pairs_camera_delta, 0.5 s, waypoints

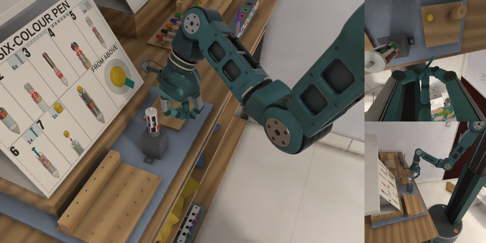R 8 -21 899, 13 59 80, 87 -45 19, 0, tips 0 -9 151, 7 4 152, -7 4 152. Base. Camera 760, 0 -69 -73

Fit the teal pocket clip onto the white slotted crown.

position x=-24 y=+20 z=-5 rotation rx=+1.9 ry=-11.1 rz=-18.7 thumb thumb_x=+0 thumb_y=+2 thumb_z=-1 index index_x=-8 index_y=-4 index_z=-4 middle middle_x=+8 middle_y=-4 middle_z=-4 | base forward=-1 left=+0 turn_left=+0.0
